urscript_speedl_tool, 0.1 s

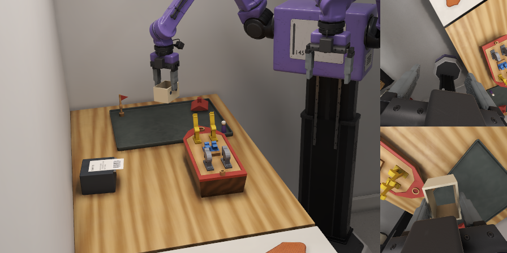R -118 667 1881, -1 100 0, -88 -1 48, 59. L 355 493 1411, 0 100 0, -87 0 49, 94. Base. Camera 1739, -2 41 91, 100 4 0

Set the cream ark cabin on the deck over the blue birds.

speedl(in_tool([0.163, -0.230, -0.041, 0.00, 0.00, -0.75]), a=5) # right
rq_move(148) # right
speedl(in_tool([0.000, 0.000, 0.000, 0.00, 0.00, 0.00]), a=5) # left
rq_move(0) # left
set_base([0.000, 0.000, 0.00])
